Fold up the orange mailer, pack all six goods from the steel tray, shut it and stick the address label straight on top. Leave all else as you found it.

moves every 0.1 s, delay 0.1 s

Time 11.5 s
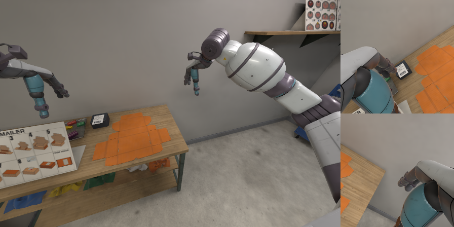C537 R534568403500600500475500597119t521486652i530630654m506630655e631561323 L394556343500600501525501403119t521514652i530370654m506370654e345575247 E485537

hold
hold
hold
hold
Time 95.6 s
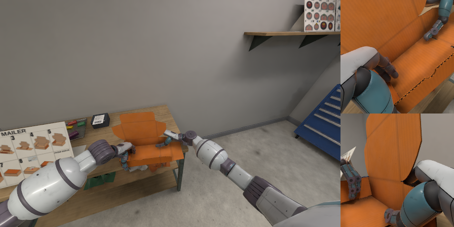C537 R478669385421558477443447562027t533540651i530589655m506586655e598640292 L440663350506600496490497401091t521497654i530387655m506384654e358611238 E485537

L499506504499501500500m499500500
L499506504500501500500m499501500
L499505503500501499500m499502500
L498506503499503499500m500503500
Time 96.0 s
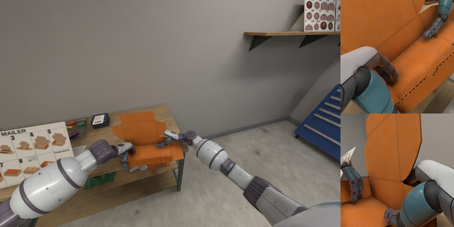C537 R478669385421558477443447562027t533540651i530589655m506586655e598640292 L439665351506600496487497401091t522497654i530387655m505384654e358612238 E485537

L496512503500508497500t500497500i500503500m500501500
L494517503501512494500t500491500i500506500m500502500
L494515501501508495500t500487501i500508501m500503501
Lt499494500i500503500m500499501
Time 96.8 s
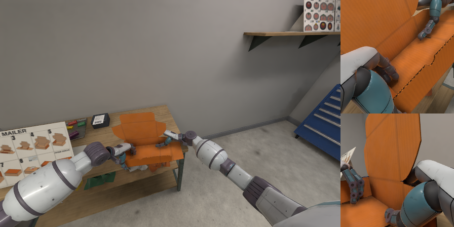C537 R478669385421557477443446562027t533541651i530590655m506586655e598640292 L438668353511599500475502403085t523494654i530391655m506388653e356610235 E485537

R500502501495503496500t490486502i500498500m500502500 Lt498502500i500498500
R501496501489507494500t490483502i500502500m500506500 Li500498500
R502491501487509493500t491482502i500505500m500507500 Lt499501500m500496502
R504488501486509493500t493485502 L499511500
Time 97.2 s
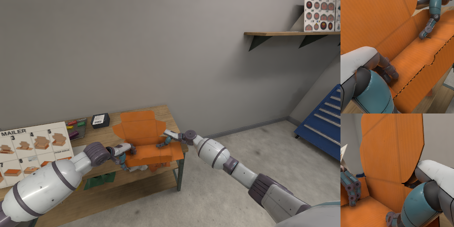C537 R479666384424560476446460574041t525530653i530592655m506592655e606634294 L438667352511599500475502403088t523497654i530388655m506389653e356610235 E485537

R511490503486511494500t494489501e534465516 Lt499500500
R518496505488513495500t498497500e536462513
R526502505490513494500e536460511 Lt499498500
R530503505492513493500t501501500e534458510 Li500501500
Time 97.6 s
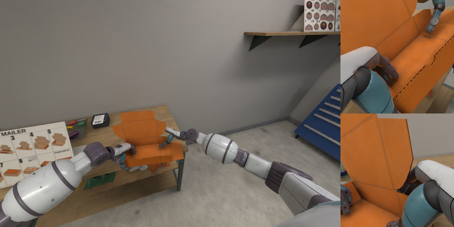C537 R486664386424562478458479588053t521521653i530594655m506594655e622618300 L438667352511599500475502403089t523498653i530388655m506389653e356610235 E485537

R527504503496511493500t501501500
R522503500500508493500e520481496 Lt499499500
R519503498501507492500e513502484 Lt499500500i500499500
R518502489502506490500e512512475
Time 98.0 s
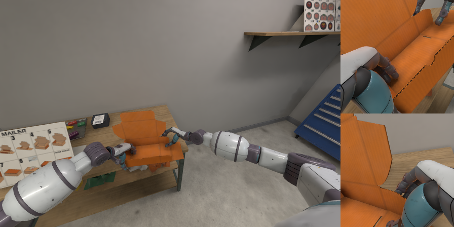C537 R497665386429569487469485594052t521521653i530594655m506594655e631610299 L438668352511599500475502403088t523497653i530389655m506389653e356610235 E485537

R516501478503504487500 Lt499501500
R505498469504505487500
R492498463504507489500
R478499465504510492500 Lt499499500
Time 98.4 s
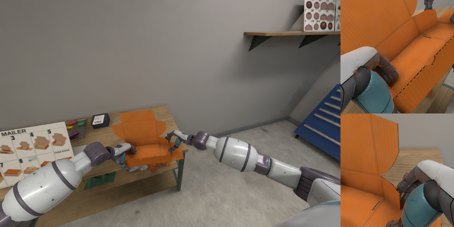C537 R500664373441581497475485596053t521521653i530596655m506594655e633618285 L438667352511599500475502403090t522499653i530388655m506389653e356610235 E485537

R467498473504514493500i500498499 Lt499498500
R459499484505516494500i500497499 Li500501500
R457500493506516494500t500499500i500499500m500501500e438552483
R475501499503510495500t500496500i500504500m500505500e461528494 Li500500499
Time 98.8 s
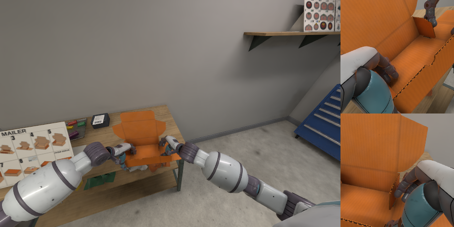C537 R486663366449585515495479598052t521521653i529594654m506594655e614641275 L438667352511599500475502403088t522497653i530388655m506389653e356610235 E485537

R502499503499503497500t500491500i501510500m500508500 Lt499500500i500499500
R531500507495499499500t500486500i501514500m500510500
R549500508493498499500t500483499i501517500m500511500
R557500505493500499500t500486499i500513500m500511500e551463498 Lt499500500
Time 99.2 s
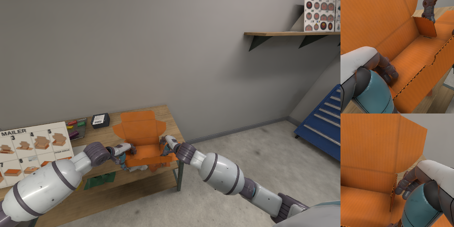C537 R499662368452587511496485599084t521505653i530611654m506608655e621636275 L438667352511599500475502403089t522498653i530387655m506389653e355610235 E485537

R556501499494503500500t500490500m500510500e549465490
R543503484494504500500t500494500e539475480
R526505468494504500500t500499500e527486475
R505505467494504500500t500502500e509499481
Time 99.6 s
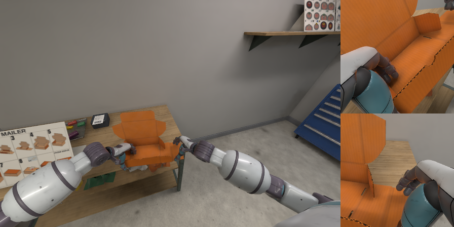C537 R515662360452588507501492600097t521498653i530616654m506615655e638624268 L438667352511599500475503403090t522498653i530387655m506389653e356609235 E485537

R486507474494503499500e491513493
R472505494494501499500e475520511
R466503514495499498500e467519526
R475500517497498498500e474511524
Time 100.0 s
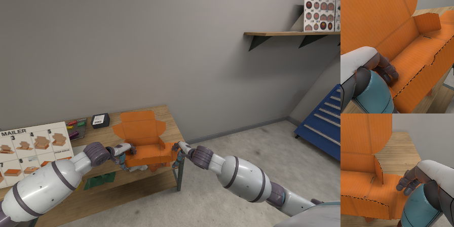C537 R506664356453588502504500600095t521500653i530616654m506615655e630631271 L438667352511599500475502403090t522498653i530387655m506389653e356610235 E485537

R489501508
hold
hold
hold
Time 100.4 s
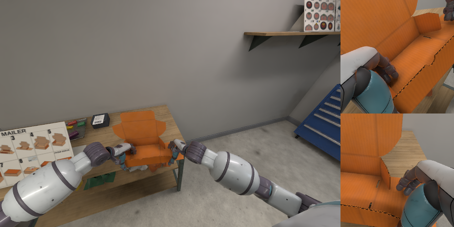C537 R503664358454589500503501600095t521500653i530616654m506615655e627632273 L438667352511599500475503403090t522498653i530387655m506389653e356610235 E485537

hold
R499502502
R499503503
R499503503
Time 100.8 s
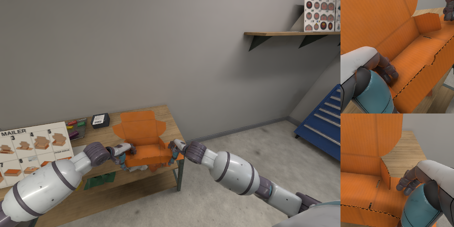C537 R503664358454589500503501600095t521500653i530616654m506615655e627632273 L438667352511599500475503403090t522498653i530387655m506389653e356610235 E485537

hold
hold
R489500516500495499500
R479498530500490497500t500499500m500501500
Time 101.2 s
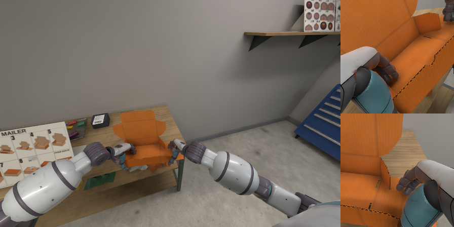C537 R501665361454589499500501600095t521500653i530616654m506615655e625632276 L438667353511599500475503403090t522498653i530387655m506389653e356610235 E485537

R470499529501490496500i500501500
R463501518502492496500
R458501506502495495500t501502501
R456499498502498494500t503502501e460512520
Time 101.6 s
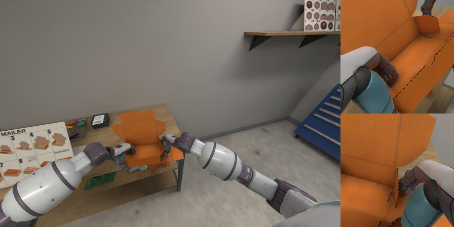C537 R488664368461592496488500599097t518499653i529616654m506616655e612635288 L437668352511599500475503403090t522499653i530387655m506389653e355609235 E485537

R457499494502499494500 Lm500495502
R463499495501500495500t508500500
R477500497500500497500t506497500
R494501499t506494499m502505499
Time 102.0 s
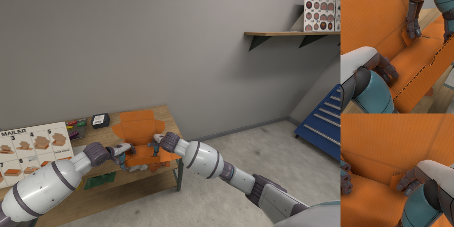C537 R474663367468595497487499599088t520506654i530617654m505614655e598638294 L438668352511599500476503403092t522500653i530387655m505386653e356610235 E485537

R520502503500500502500t506492499 Lt499496501i500501500m501498502
R542501507499500504500t504491499m502505499 Lt499495501i500502500m501499502
R554500508500500505500t500490498e554480482 L501511500t499494501
R553501504502501506500t498492498m500501500e554479478 Lt499494501i500503500m501500502
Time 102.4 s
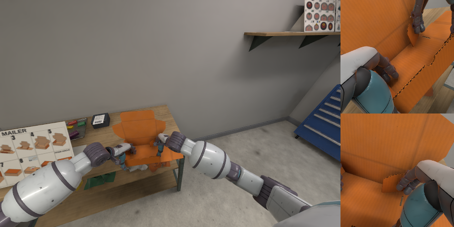C537 R488663368463593497487498599098t525499653i530617654m507618654e613634289 L438668353511599500475503403089t522497654i530389655m505387653e356610234 E485537

R540502494507503504500t497498499m499499500e542490468 Lt500496500i500502500
R527503484512505502500t497504500i500497500m499498500e528503459 Lt500498500m501498502
R519505475517507502500t498505501i500499500m499499500e518513448 Lt500501500i500499500
R515509468520508501500t499511502i500494501m500497501e511520437 Li500498500m501497502
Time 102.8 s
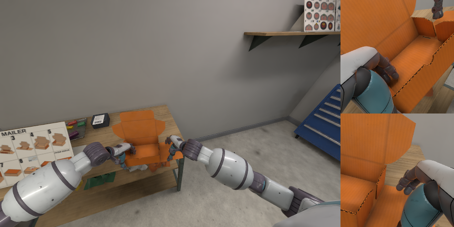C537 R502664363459590515494481598096t522499653i530615654m506617654e627633272 L438668353511599500475503403085t521495654i530391655m505388653e356609234 E485537

R512510463521509500500t499504500i500498500e502523429 Lt500502500
R510511462521509500500t499503500m500499500 Li500498500
R508514462520508500500t500507500i500495500m500497500 Lt500501500
R507515464518507499500t500498500i500501500m500498500e485518423
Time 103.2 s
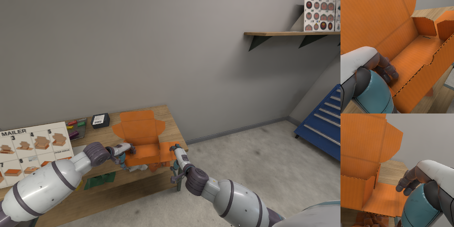C537 R507668348463581546505452588086t521506653i530611655m506614654e625642240 L437668353511599500475503403089t521497654i530388655m505388653e356610235 E485537

R507515466518507499500t500497500m500499500e481513427 Lt500498500i500501500
R506521471518507499500e479510435 Lt500496500i500503500m501499502
R504531476517507499500e486505463 Lt500495500
R501540483516506499500e492504491 Lt500496500i500503500m501500502
